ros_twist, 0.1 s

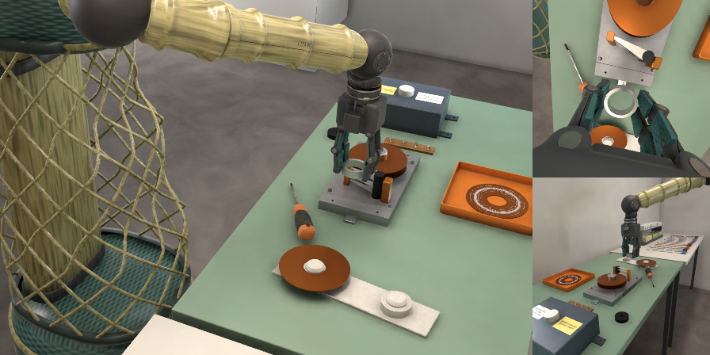R 782 -172 953, 0 0 -100, 100 -8 0, 47. Camera 1088 -1362 1701, -32 78 -54, 92 40 3

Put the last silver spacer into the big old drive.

twist: {linear: {x: -0.005, y: 0.260, z: 0.003}, angular: {x: 0.02, y: -0.04, z: 0.30}}
gripper: {position: 0.038}
